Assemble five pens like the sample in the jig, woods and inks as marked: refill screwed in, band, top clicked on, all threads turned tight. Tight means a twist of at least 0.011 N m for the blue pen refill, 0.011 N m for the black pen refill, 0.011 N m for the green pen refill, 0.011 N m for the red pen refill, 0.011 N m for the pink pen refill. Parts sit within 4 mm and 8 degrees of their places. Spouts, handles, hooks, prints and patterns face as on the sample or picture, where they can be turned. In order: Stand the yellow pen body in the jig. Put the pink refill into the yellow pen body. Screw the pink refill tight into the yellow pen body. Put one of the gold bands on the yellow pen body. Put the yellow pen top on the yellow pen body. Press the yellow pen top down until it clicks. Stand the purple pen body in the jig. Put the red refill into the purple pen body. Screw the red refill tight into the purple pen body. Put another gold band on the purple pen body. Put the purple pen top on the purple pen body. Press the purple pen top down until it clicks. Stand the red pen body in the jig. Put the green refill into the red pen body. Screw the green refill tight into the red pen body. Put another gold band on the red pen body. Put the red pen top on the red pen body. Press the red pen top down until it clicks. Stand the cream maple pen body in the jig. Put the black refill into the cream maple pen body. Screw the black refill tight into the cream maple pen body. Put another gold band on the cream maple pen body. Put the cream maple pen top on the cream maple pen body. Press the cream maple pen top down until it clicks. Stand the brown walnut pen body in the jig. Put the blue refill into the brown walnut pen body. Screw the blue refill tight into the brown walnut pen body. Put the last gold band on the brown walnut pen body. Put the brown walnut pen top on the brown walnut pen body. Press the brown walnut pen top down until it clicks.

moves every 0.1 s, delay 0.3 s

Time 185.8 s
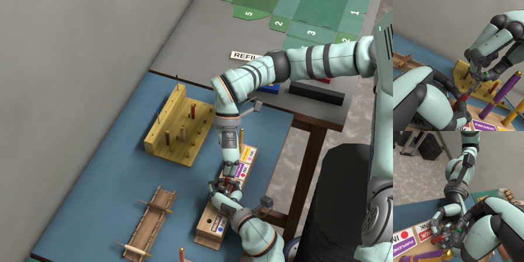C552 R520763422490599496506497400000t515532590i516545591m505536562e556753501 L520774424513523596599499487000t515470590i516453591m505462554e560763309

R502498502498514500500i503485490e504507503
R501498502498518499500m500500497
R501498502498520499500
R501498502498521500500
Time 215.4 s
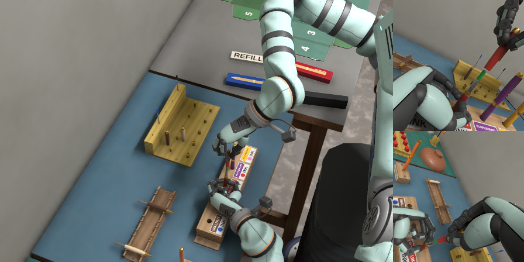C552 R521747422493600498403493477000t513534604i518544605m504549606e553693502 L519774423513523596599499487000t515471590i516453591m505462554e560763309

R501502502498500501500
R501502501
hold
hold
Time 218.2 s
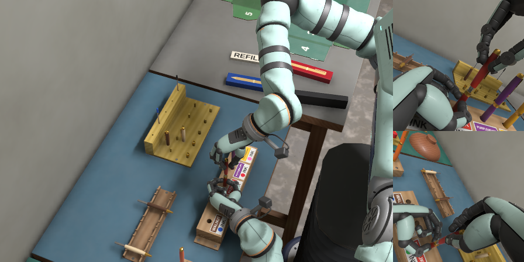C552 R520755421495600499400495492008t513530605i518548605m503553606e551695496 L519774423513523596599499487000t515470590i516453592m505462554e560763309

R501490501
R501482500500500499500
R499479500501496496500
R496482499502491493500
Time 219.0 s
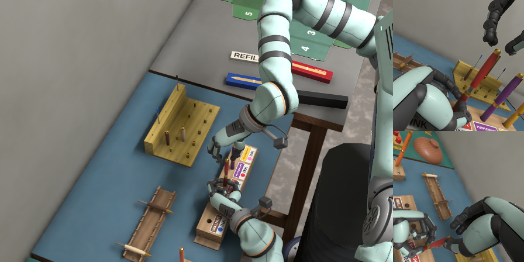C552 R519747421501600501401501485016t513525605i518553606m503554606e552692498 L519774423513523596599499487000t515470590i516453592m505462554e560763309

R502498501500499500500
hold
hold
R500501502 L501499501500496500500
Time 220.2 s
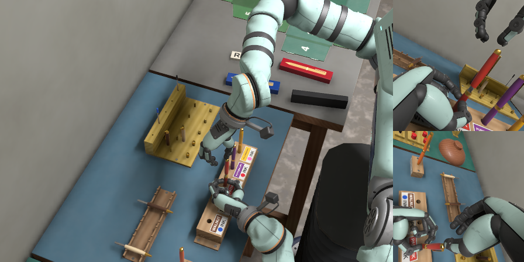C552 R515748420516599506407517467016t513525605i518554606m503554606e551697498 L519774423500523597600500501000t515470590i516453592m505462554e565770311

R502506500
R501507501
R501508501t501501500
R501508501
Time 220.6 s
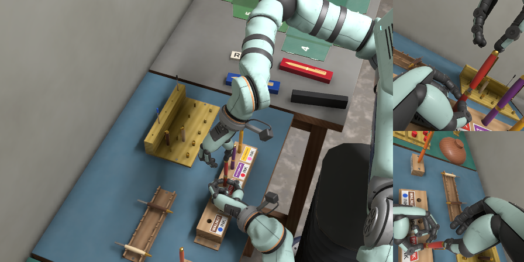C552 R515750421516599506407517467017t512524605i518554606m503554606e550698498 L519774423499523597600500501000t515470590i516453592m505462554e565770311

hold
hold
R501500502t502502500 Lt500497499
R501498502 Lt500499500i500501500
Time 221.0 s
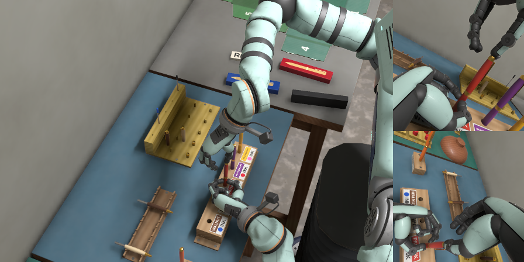C552 R515752420516598506407517467018t512523605i518554606m503554606e550700498 L519774423499523597600500501000t515470590i516452592m505462554e565770311

R501498501t501503500 Lt500501500i500499500
R502499500 Lt500502500i500498500
R503499499 Lt500502500i500498500
Lt500503500i500497500
R502499500 Lt500504500i499495500m500500501
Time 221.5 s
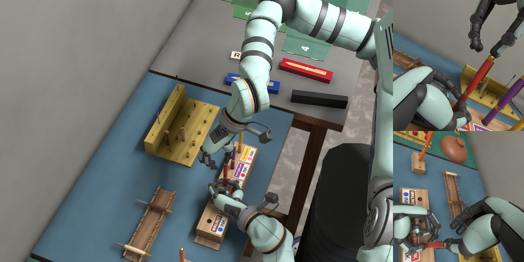C552 R515752421516598506407517467017t513525605i518554606m503554606e550699498 L519774423499523597600500501001t515470590i516452592m505462554e565770311

R501498500t500499500 L501499500m500501504
R501496501 L501498498m500501506
R501493501 L501496495m500501506
R500489502 L501493491m500500504
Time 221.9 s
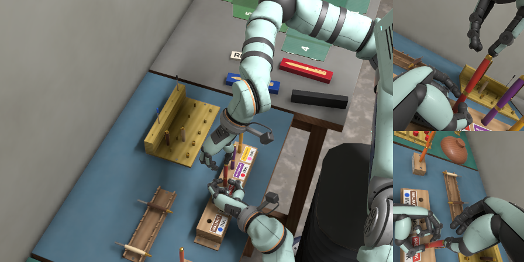C552 R516752420516599506407517467015t513526605i518554606m503554606e550699498 L519774423499523597600500501005t515473590i516448592m505462554e565770311

R497486502 L501492487m500500503
R494487503 L501493487
R492490504t500499500 L501493489e506494492
R495494504 Le504499496
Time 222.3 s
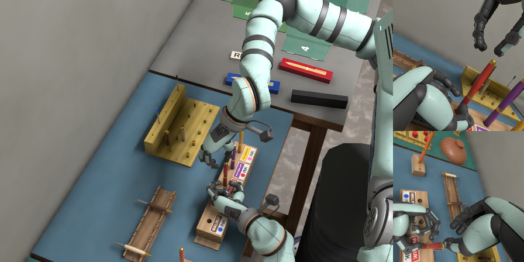C552 R515749420516599506407517467016t513525605i518554606m503554606e550698498 L519773421499523597600500501008t515475590i515446592m505464561e566768309

hold
R501498501 L501498501
hold
hold
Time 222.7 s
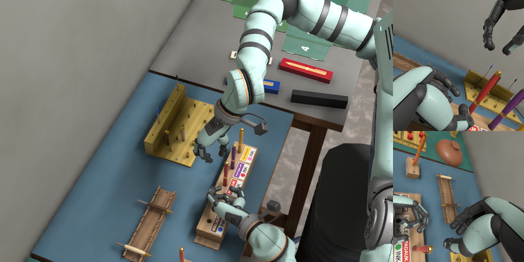C552 R512745421516598506407517467017t513525605i518554606m503554606e551697498 L519771416499523597600500501008t515476590i515446592m505464562e568765305

hold
hold
hold
Ri500501500
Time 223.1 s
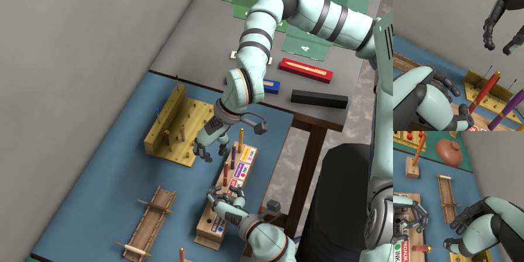C552 R512745421516599506407517467017t513524605i518554606m503554606e551697498 L519770416499523597600500501008t515476590i515446592m505464562e568765305

Rt499496501i499507501m500497497
Rt499485502i498518502m501486486
Rt500473501i497528500m501483472
Rt500470498i495528497m501489466
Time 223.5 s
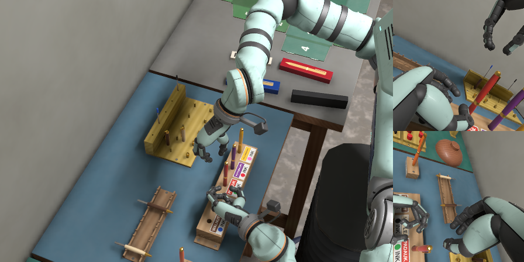C552 R512745421516599506407517467017t513524605i518554606m503554606e551697498 L519771416499523597600500501008t515476590i515446592m505464562e568765305

Rm501497474
Rm501500486
Rm500499493
hold
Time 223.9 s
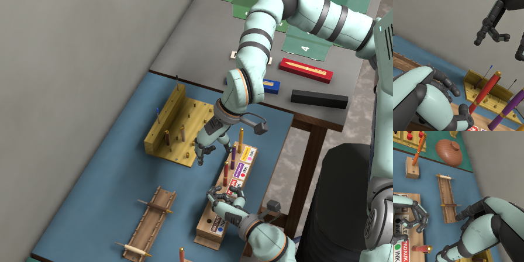C552 R512745421516599506407517467046t512501606i515581607m504537578e551697498 L519771416499523597600500501008t515476590i515446592m505464562e568765305

hold
hold
hold
hold
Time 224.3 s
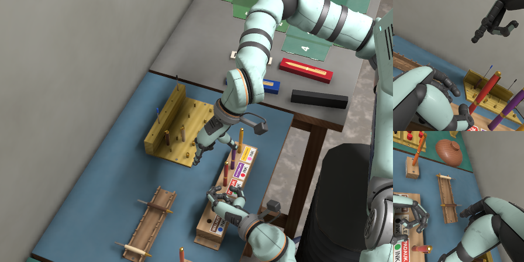C552 R512745421516599506407517467059t512490603i513587604m505537563e551697498 L519771416499523597600500501008t515476590i515446592m505464562e568765305

R498499513500499501500t500507501i500496501 L496496497495501502500t500499500i500501499
R494500526499497501500t501511498i500490497 L489493494490503504500
R491501536499496502500t500514492i500488492 L484490492487504505500
R489502542499495502500t500512488i500490489 L480488490484504507500
R489501544499494502500t500510488i500492488e512521534 L476486488479505509500
R489501544498494503500t501511493i501491493e514519532 L471484485476506510500
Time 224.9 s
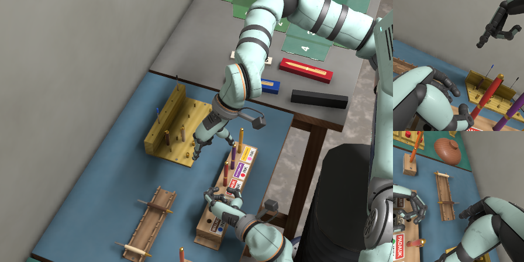C552 R510746426515599506408516465051t513496604i512582606m505536563e552698503 L517770414501530595600503498007t515475590i515446591m505464562e564759303

R488502545498495503500t501511497i501490497e516516530 L468483482474506510500
R488502544499495503500t501509499i501491499e516516526 L467483481473504509500
R489502543499495502500t501510500i501489500 L469486482473498504500
R489501542499495502500i501495500 L472490482475490499500
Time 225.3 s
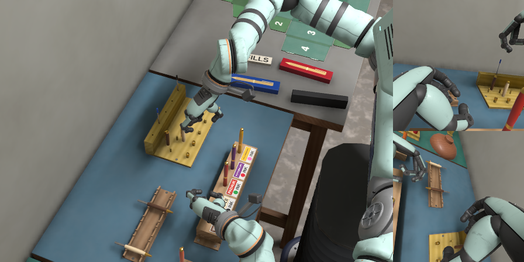C552 R504747445511599504411512457028t513511592i513568592m505536563e558706518 L505765408502557582598513488007t515475590i515446591m505464562e552733301

R489502540499495503500i501495500 L476495484477483495500
R490502539499495503500t500499500 L480498486480478492500
R490501538499496502500t499496499i500495499m500500498 L483501488484474490500
R490501537499496502500t500499499i500499500m501500500 L485504489486472490500
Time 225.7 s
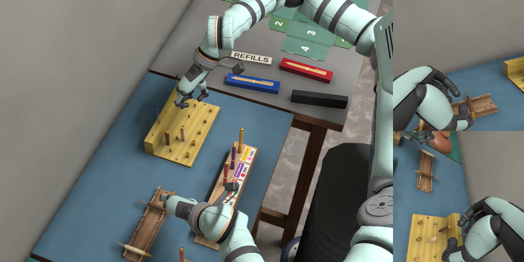C552 R498748464507600503414508450011t514523591i514556592m505536562e565712529 L491761398497585553598513486007t515475590i515446591m505464562e546713305

R491502534499496502500t500500499i500499499 L486505490487470489500
R492503532500496502500t500504499i500497499m500500499 L487505490487469489500
R493504529500496502500t500502500i500501500m500500501 L487505490487469489500
R494505525500497502500t500502500i500499500m499500500 L486506490488469489500
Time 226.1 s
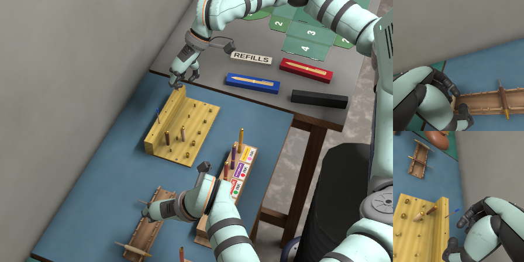C552 R493749481504600501417504444010t514522591i515553591m505536561e570716535 L482763391496596528598498521007t515475590i515446591m505464562e537712315

R496506518500498501500i500502501m500500501 L486508489488469489500
R498507511500499501500 L486510489488469489500
R500508505 L486514491488472490500
R500507502 L487519493490476492500
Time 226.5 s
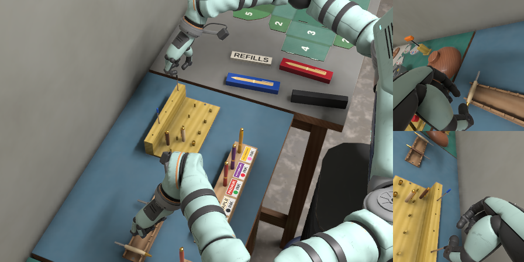C552 R489752494501600501421501439007t514525590i515553591m505536562e573720537 L476766385505599510576490564007t515475590i515446591m505464562e526709330

R501506500500500500500 L491522496494485495500
R501505499 L496521499
L499512500499499500500
L501503500
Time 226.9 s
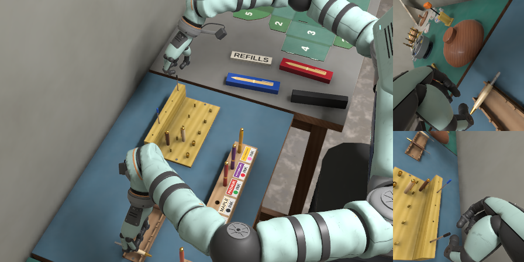C552 R488756498500600500421500438007t514525590i515554592m505536562e573722538 L470773380520598498541493591007t515475590i515446591m505464562e520710348

L502499500500500501500
hold
hold
hold
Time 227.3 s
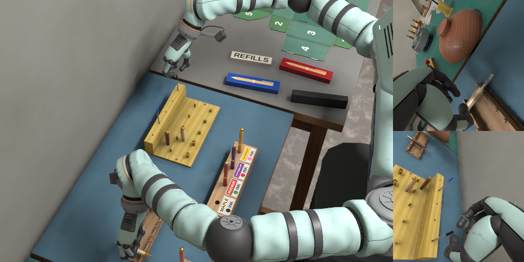C552 R488758498500600500421500438007t514525590i515554592m505536562e574723538 L468779380522597497536495593007t515475590i515446591m505464562e518714352

hold
L501498499
R501498498
L501498499
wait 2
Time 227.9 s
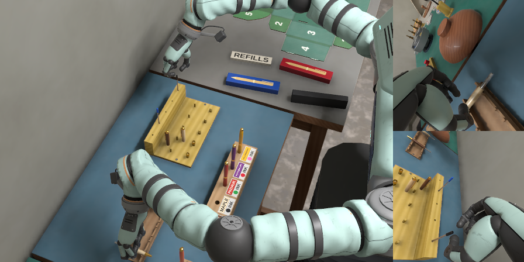C552 R488758498500600500421500438007t514525590i515554592m505536562e574723538 L468779380522598497536495593007t515475590i515446591m505464562e518714351

R501503499500499500500 L498504501
R500507499 L495510503
R499508500 L495512503
R500508500 L495511502
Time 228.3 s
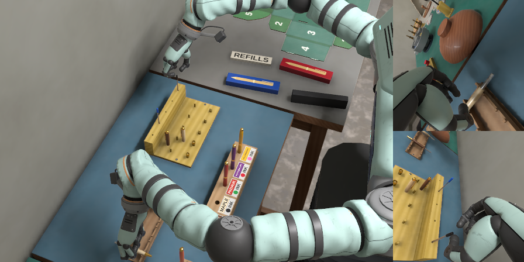C552 R488758497500600500421500438007t514525590i515554592m505536562e573723537 L468779380521598497536495593007t515475590i515446591m505464562e518714351

L498506501
L501500500
R502498499
hold
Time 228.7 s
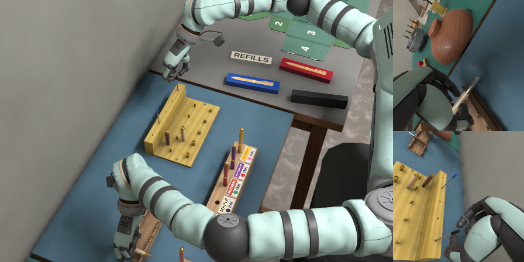C552 R487762497500600500422500438007t514525590i515554592m505536562e573725537 L465784381522598497536495593007t515475590i515446591m505464562e518718355

Rt500502501i500497500 L501499499500499500500t500498500i500502500
Rt500504501i500495500 Lt499496500i500504500
Rt500504500i500495500 Li500504500
Ri500495500 Lt500497500i501505500
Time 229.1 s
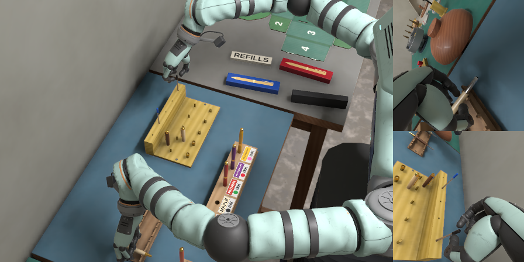C552 R488762497500600500422500438007t514525590i515554592m505536562e573726537 L465784381522598497536495593007t515475590i515446591m505464562e518719355

Rt501503500i501495500 Lt500498500i500505500
Ri501495500 Lt501500500i500503500
Rt500503500i501495499 Lt500500499i500501499
Rt500499499i500499499 Lt501498498i501502498m500500497
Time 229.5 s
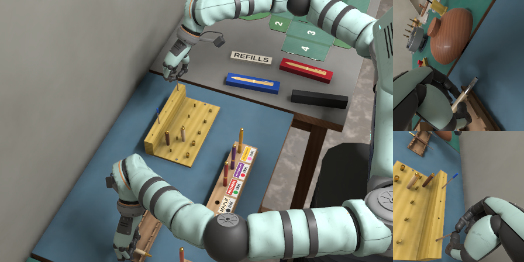C552 R487762497500600500422500438000t514529590i515548592m505536562e573726537 L465785381522598497535495593001t514471591i515451592m505464562e518719356

Rt500502498i500498498m500500499
Rt500503498i500497498m500500497 Lt500496499i500504499
Rt501504498 Lm500500497
Ri501497499m500500497 Li500503499
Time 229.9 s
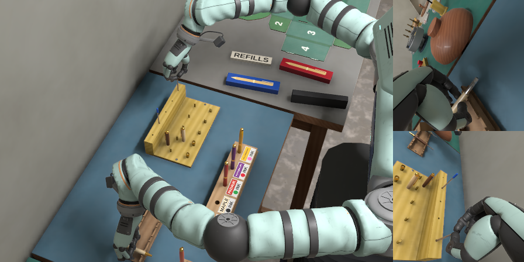C552 R487762497500600500422500438000t515530591i516545592m505536562e573726537 L465785381522598497535495593001t515471590i516452591m505464561e518719356

Rm500500497 Lm500500497
Li501503498m500500497
Ri500496498m500500497
R501496500 L501497500
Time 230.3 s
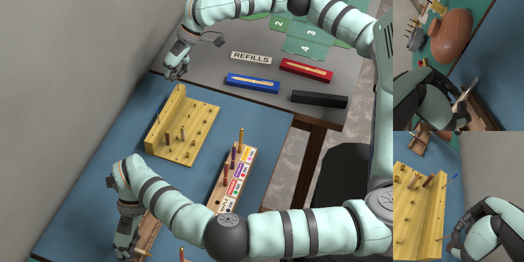C552 R487762497500600500422500438000t515531590i516544592m506536559e573726537 L465785381522598497535495593000t515471590i515453592m505464558e518719356

R501486500 L501489500
R501475499m500501498 L502480500501501501500
R502468499 L505470501503504502500
R502463497 L508465503505507504500
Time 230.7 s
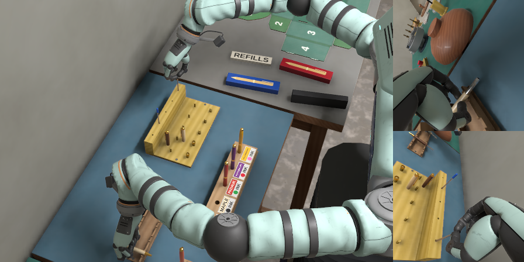C552 R487761497500600500422500438000t515531590i516544592m506536556e573725537 L465784381522598497535495593000t515471590i516453591m505464555e518719356

R503461488 L513470506510514509500
R505462477 L517480508515520513500
R507473460 L519486509518523514500
R509486447499500501500 L520489510518524514500
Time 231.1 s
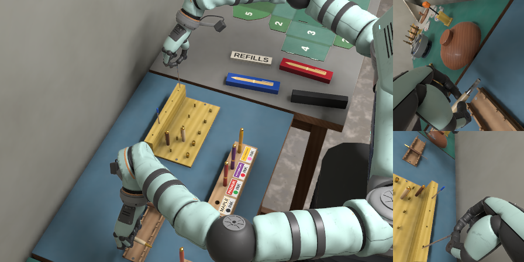C552 R488747496500600500422500438000t515531590i516544592m506537554e572719537 L467772383516599501544492589000t514471590i516453591m505464555e519711350

R509491444 L519491510518524514500
R509493444 L519491510518524514500
R510493444 L519491511518524514500
R510493444 L519491511518524514500
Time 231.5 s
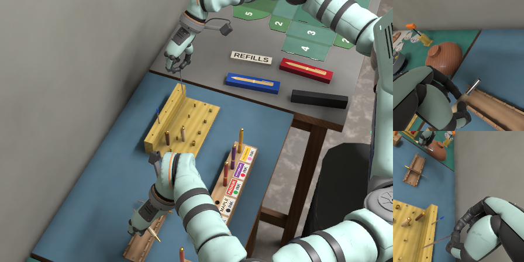C552 R491737478499600500422499438000t515531590i516544592m506537554e568713533 L474766388499597524574485565000t514471590i516453591m505464555e527709329

R510493444499500501500 L520491511519523514500
R510493444 L522493512521522514500
R510492444499500501500e483488468 L526495514524520512500
R511493446e485485466 L529496515526518510500
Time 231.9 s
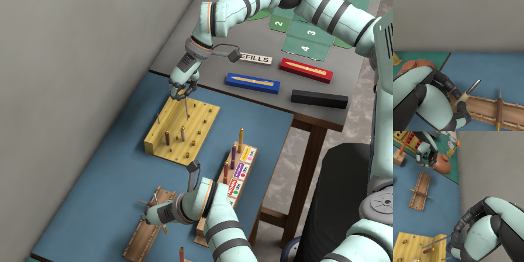C552 R495735453499600500422499438000t515531590i516544592m506537554e561708523 L482762394492586551595491531000t514471590i516453591m505464555e538713313

R517494452e488488469 L535499516529513506500
R523494459 L541503518532509500500t501496498m500499499
R525496473499500501500 L542505519532507497500e528577490
R523498487 L539506517530504496500e538593498
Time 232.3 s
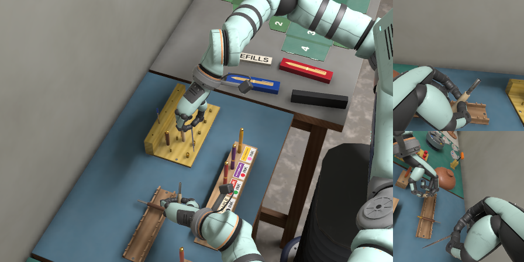C552 R499732428498600499422498438000t515531590i516544592m506537554e553702509 L494759401497561579600503502000t514471590i516453591m505464555e549717303

R514499497 L529508511522501497500
R505498501 L518510508513500499500
L509507505506500499500
hold
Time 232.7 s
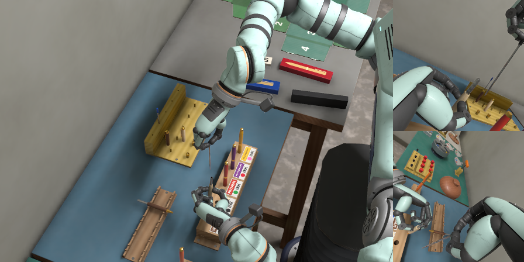C552 R509732417497600499422497438000t515531590i516544592m506537554e552698503 L511760409506521598600500494000t515470590i516453591m505463554e561746299

L501499500501500500500
L501499500
L501499501
hold
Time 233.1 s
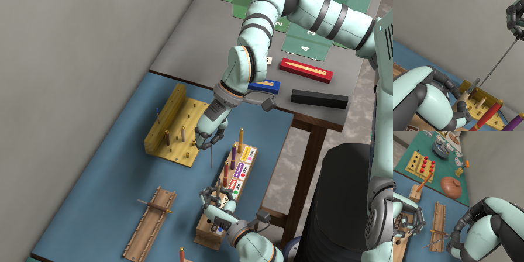C552 R509731417498600499422497438000t515531590i516544592m506537554e552698503 L514763410506512599600500494000t515470590i516453591m505463554e568758301

hold
R501499502 L501499501
L501499502
R502498502
hold
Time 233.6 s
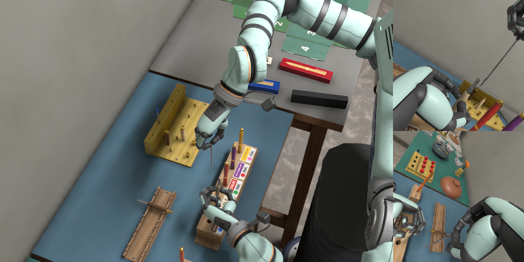C552 R509731417498600499422497438000t515531590i516544592m506537554e552698503 L514763411506512599600500494000t515470590i516453591m505463554e569759301

hold
hold
L502502500496500498500
L502505500493500497500
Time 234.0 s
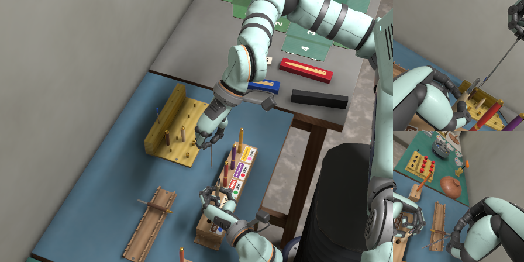C552 R509731418498600499422497438000t515531590i516544592m506537554e552698503 L514763411506512599600500494000t515470590i516453591m505463554e569759301

L501505500495500498500
L501504501
L501504501
L502504500
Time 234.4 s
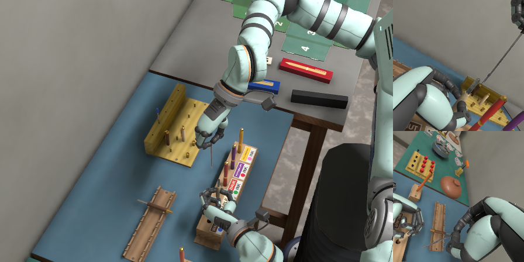C552 R509731418498600499422497438000t515531590i516544592m506537554e552698503 L514765411506518598600497494000t515470590i516453591m505463554e567756300

hold
L501499501
hold
hold
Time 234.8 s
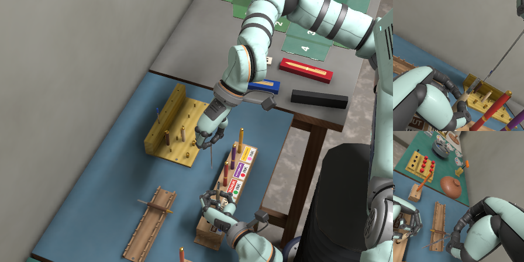C552 R509731418498600499422497438000t515531590i516544592m506537554e552698503 L514767411506518598600496494000t515470590i516453591m505463554e567756301

L502501501500500501500
L503503502
L501503502501500501500
Rt500503500 L498501502
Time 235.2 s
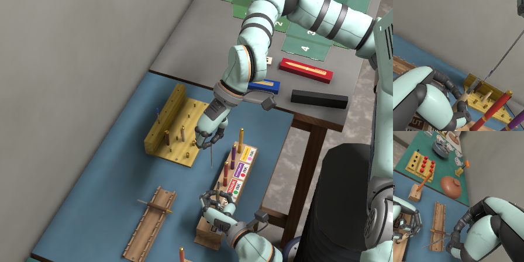C552 R509731418498600499422497438000t515531590i516544592m506537554e552698503 L514768411506518598600497494000t515470590i516453591m505463554e567757301

L498500500
L499500497
L502499497
L504498499
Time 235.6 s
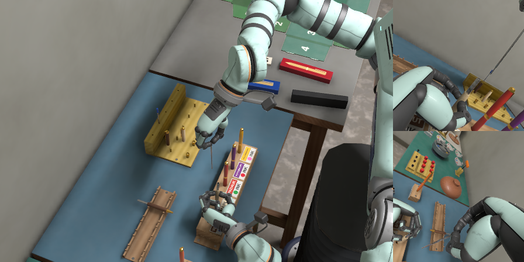C552 R509731418498600499422497438000t515530590i516544592m506537554e552698503 L514769411506517598600498494000t515470590i516453591m505463554e568759302

L503498501
L501499503
L501500503
L501501501
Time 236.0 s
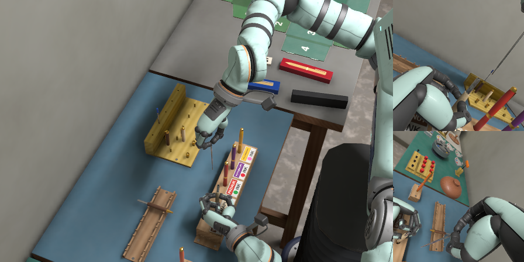C552 R509731418498600499422497438000t515531591i516544592m506537554e552698503 L514769410506517598600498494000t515470590i516453591m505463554e569759301

L501503500
L501503501
hold
hold
